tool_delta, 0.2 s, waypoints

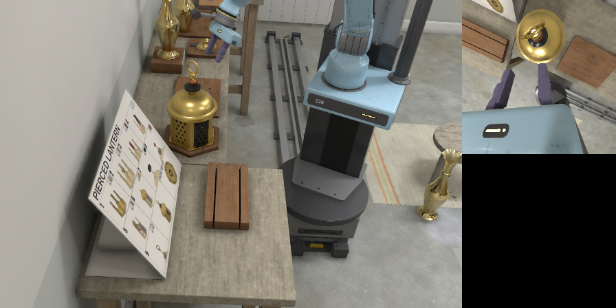R -22 684 1309, -39 88 -27, -58 0 82, 42. Base. Camera 986, 4 63 77, 100 -6 0

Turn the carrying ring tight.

R512501504501481500500 B500500500
